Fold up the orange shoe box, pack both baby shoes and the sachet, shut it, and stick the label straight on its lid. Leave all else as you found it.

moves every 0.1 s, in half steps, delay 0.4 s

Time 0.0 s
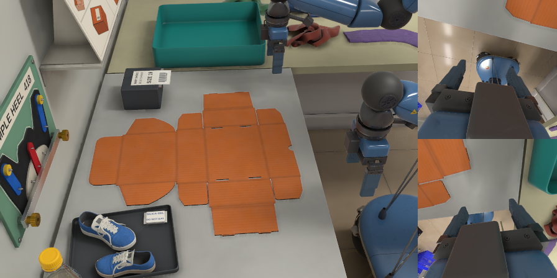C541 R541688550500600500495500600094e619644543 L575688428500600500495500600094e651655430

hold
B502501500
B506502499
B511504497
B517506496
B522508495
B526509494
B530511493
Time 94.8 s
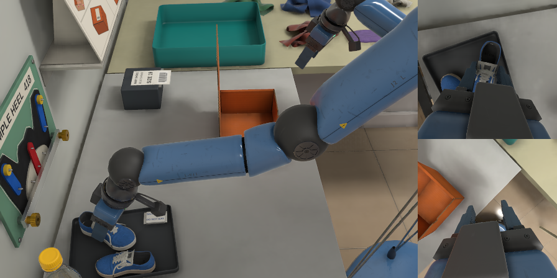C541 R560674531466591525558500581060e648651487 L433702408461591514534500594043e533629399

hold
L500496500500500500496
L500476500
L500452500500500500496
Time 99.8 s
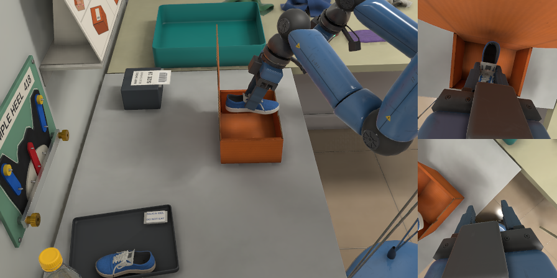C541 R560674531466591525558500581060e648651487 L517677490459591500502501600033e580648424

L497566497
L497550497
L498536499
L498526499500500500515
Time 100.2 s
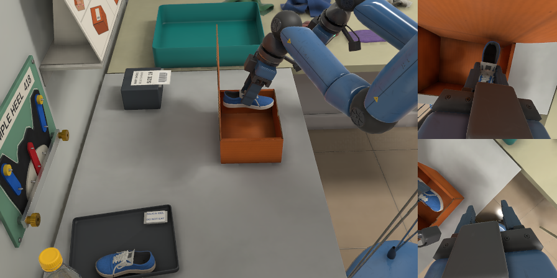C541 R560674532466591525558500581060e648651487 L516688503459591500502501600033e577644433

L500514500
L500504500
hold
hold
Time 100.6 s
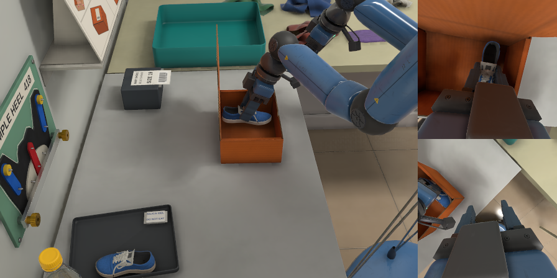C541 R560674531466591525558500581060e648651487 L515700503459591501502500600033e577644432

hold
hold
hold
hold
hold
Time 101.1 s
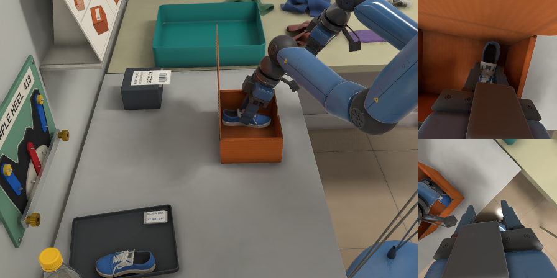C541 R560674531466591525558500581060e648651487 L515702503459591501502500600033e577644432

L500470500
L501438498
L510418489
L518410475
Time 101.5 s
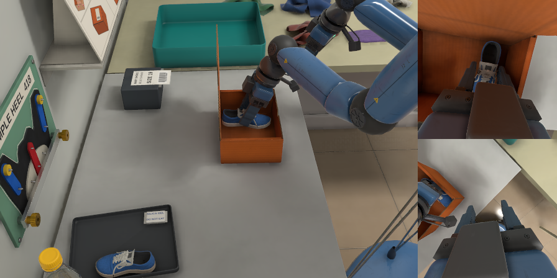C541 R560674531466591525558500581060e648651487 L515702503459591501502500600048e577644432

L518426444499500498500
L513452416499500496500
L509478399499498496500
L507494391499498496500
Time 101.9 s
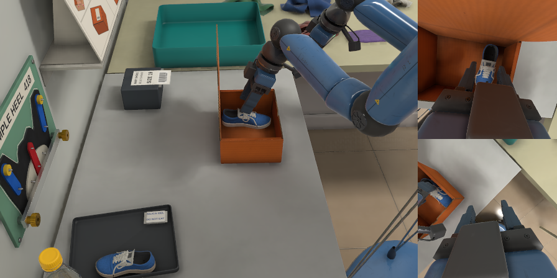C541 R560674532466591525558500581060e648651487 L516688502459591501502500600048e577645431

L506502389498500494500
L505502391499500496515
L505500391499498496500
L507500391499498496500
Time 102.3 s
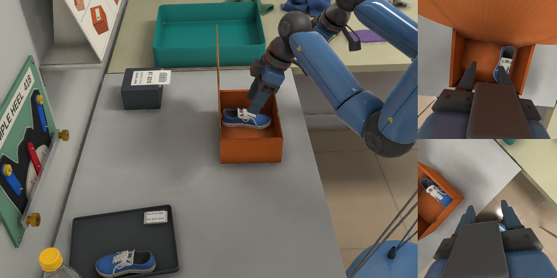C541 R560674531466591525558500581060e648651487 L519679483461592501502500600048e581649420

L507502393499500496500
L505502393499500496500
L497500393498498494500
L486500398498498494500
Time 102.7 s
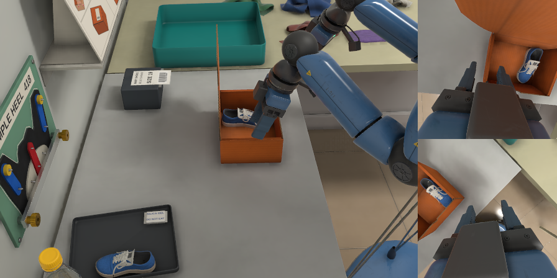C541 R560674531466591525558500581060e648651487 L520679459464593501502499600048e590652404

L459500414
L428500432498502499500
L406500456
L394502474498502501500
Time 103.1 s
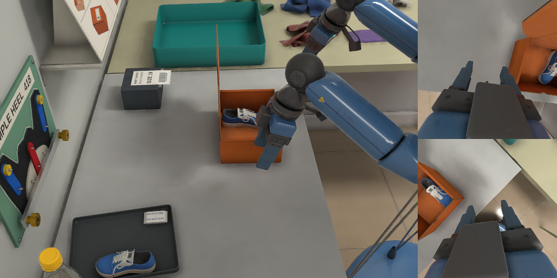C541 R560674531466591525558500581060e648651487 L520679436468595501501499600063e600652394

L393504472
L401504460501502502500
L409506445
L415508435500502500500
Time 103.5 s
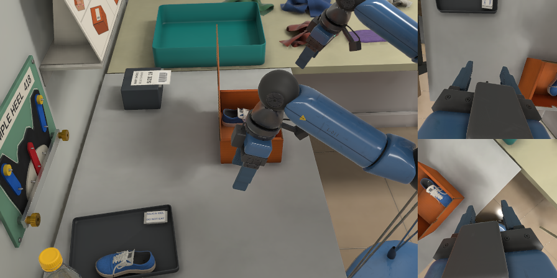C541 R560674531466591525558500581060e648651487 L505679423469595501503500600063e596653398

L419510428500504500500
L422512425
L424512425499502502500
L424510425
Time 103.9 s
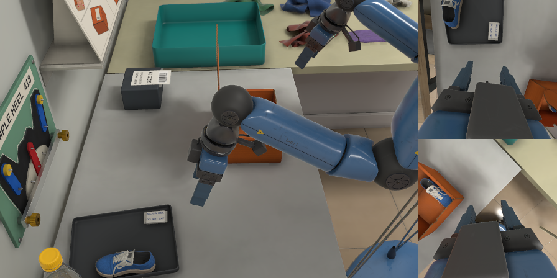C541 R560674532466591525558500581060e648651487 L486681415469595502504499600063e578651401

L424510425498502501500
L428510430500502500500
L455506456
hold
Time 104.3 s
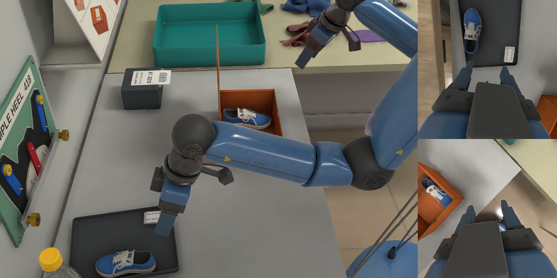C541 R560674531466591525558500581060e648651487 L467684396469595502507500600063e564648398

hold
hold
hold
L498500501
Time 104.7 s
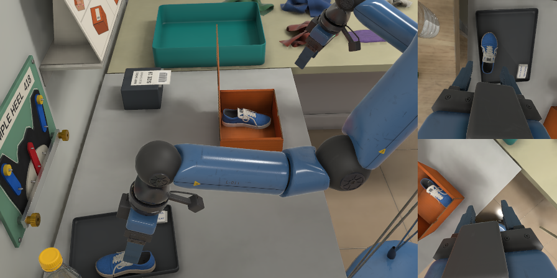C541 R560674531466591525558500581060e648651487 L455686384470595503508499600063e551642393

L490518503500496500500
L480548509500488500500
L476562510498486501500
L481556507498492501500
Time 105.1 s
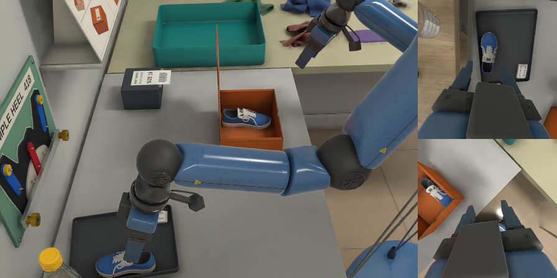C541 R560674532466591525558500581060e648651487 L455685385469595503508500600063e552642393

L485544504
L487534499
L494524500
hold
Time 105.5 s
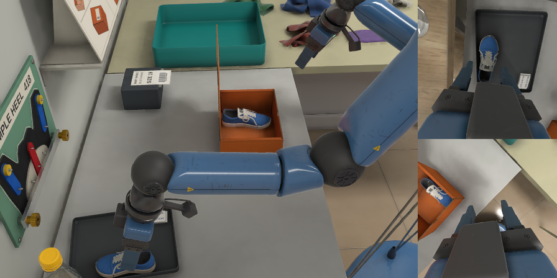C541 R560674531466591525558500581060e648651487 L451696386469595500500500600063e549640394

L500500500
L500498500500500500496
hold
hold
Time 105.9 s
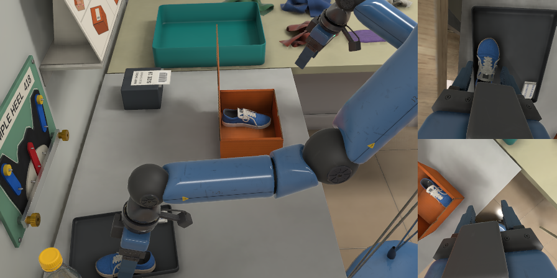C541 R560674531466591525558500581060e648651487 L449703386469595500500500600063e546639394

L502500499500500500496
hold
L500500500500500500496
hold
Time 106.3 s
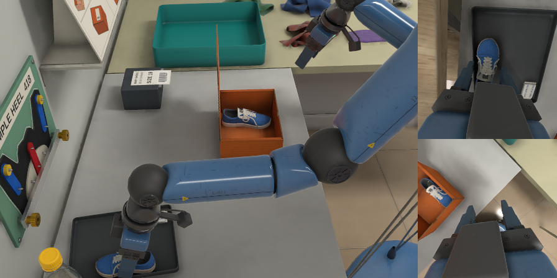C541 R560674532466591525558500581060e648651487 L449702386469595500500500600059e546639394

L500498500500500500496
hold
L502500499500500500496
hold
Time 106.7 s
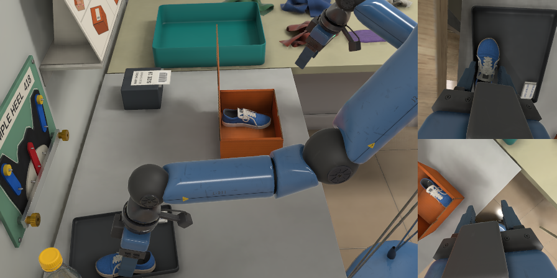C541 R560674531466591525558500581060e648651487 L449703386469595500500500600051e546639394

L500498500500500500496
hold
L500500500500500500496
hold
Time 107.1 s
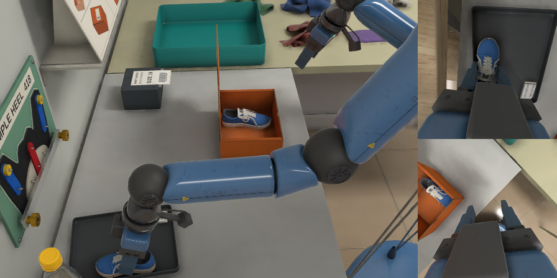C541 R560674531466591525558500581060e648651487 L449703386469595500500500600043e546639394

L500500500500500500496
hold
L500500500500500500496
hold
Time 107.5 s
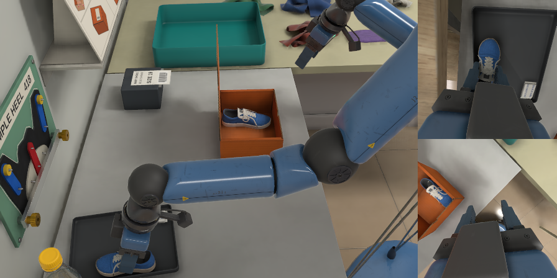C541 R560674531466591525558500581060e648651487 L449702386469595500500500600037e546639394

L500500500500500500496
hold
L500500500500500500496
hold
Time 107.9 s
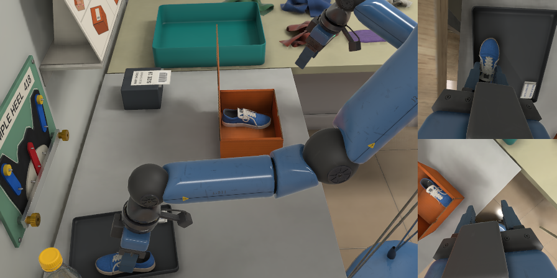C541 R560674531466591525558500581060e648651487 L449702386469595500500500600033e546639394

hold
L500496500
L500476500
L500454500
L500442500
L502444499
L502466499
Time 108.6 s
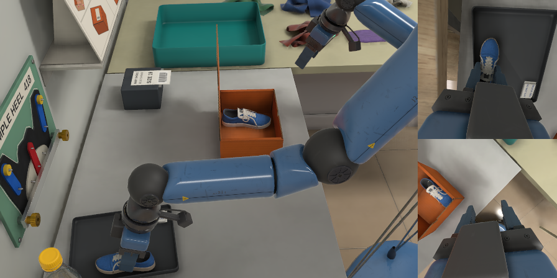C541 R560674531466591525558500581060e648651487 L449702386469595500500500600030e546639394

L499490498
hold
hold
L521468517
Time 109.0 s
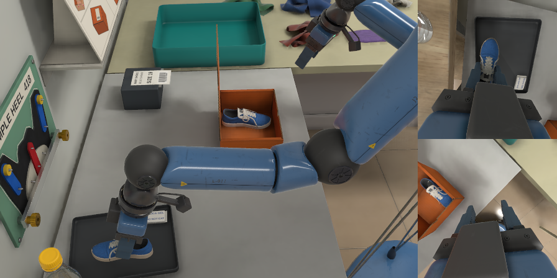C541 R560674531466591525558500581060e648651487 L449690386469595500500500600030e547639394

L545438538
L566448555
L579474564
L584490569
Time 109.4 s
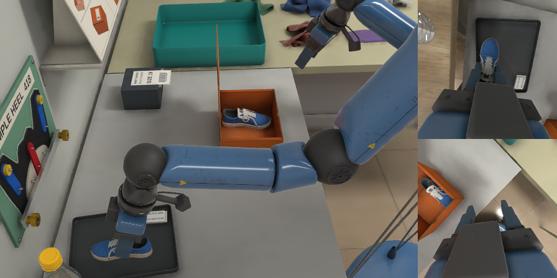C541 R560674531466591525558500581060e648651487 L449689386469595500500500600030e546639394

L582494569
L582494569500502500500
L584494569
L590494565
